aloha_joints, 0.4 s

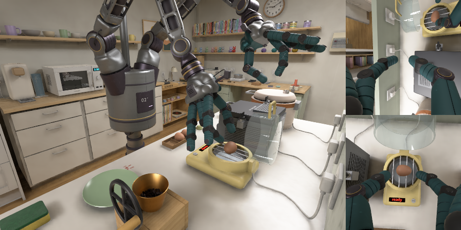R joints -23 49 -33 108 144 9 -55, 843 -191 157, 57 3 -82, 6 -100 0, 73, tips 0 -52 232, 37 165 206, 0 50 235, -37 165 206. L joints 4 39 16 91 -19 21 9, 908 25 353, 50 -39 -77, -84 0 -54, 30, tips 0 30 232, 37 -164 207, 0 -28 235, -37 -164 206. Torso joints 218. Camera 1118 -777 436, -63 70 -33, 74 67 -1
[0.073, 0.685, 0.271, 1.580, -0.337, 0.370, 0.162, 0.15, 0.000, 0.030, 0.232, 0.037, -0.164, 0.207, 0.000, -0.028, 0.235, -0.037, -0.164, 0.206, -0.396, 0.850, -0.570, 1.884, 2.506, 0.152, -0.956, 0.36, 0.000, -0.052, 0.232, 0.037, 0.165, 0.206, 0.000, 0.050, 0.235, -0.037, 0.165, 0.206, 0.218]

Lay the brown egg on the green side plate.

[0.073, 0.685, 0.271, 1.579, -0.337, 0.371, 0.161, 0.15, 0.000, 0.030, 0.232, 0.037, -0.164, 0.207, 0.000, -0.028, 0.235, -0.037, -0.164, 0.207, -0.389, 0.864, -0.569, 1.874, 2.505, 0.158, -0.953, 0.35, 0.000, -0.052, 0.231, 0.037, 0.164, 0.207, 0.000, 0.048, 0.235, -0.037, 0.164, 0.207, 0.218]
